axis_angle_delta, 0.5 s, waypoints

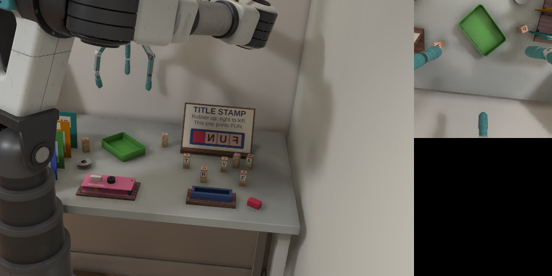R 413 97 872, -2 1 -100, -15 99 2, 132, tips 0 -72 200, 63 37 200, -63 37 200. Base. Camera -484 -744 1358, 75 47 -47, 56 -82 7

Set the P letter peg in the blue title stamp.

position: -4.4 1.1 -2.3; rotation: 0.16 0.11 0.98 38.2; gripper: 9.1; thumb: 0.0 2.2 0.0; index: -1.9 -1.1 0.0; middle: 1.9 -1.1 0.0
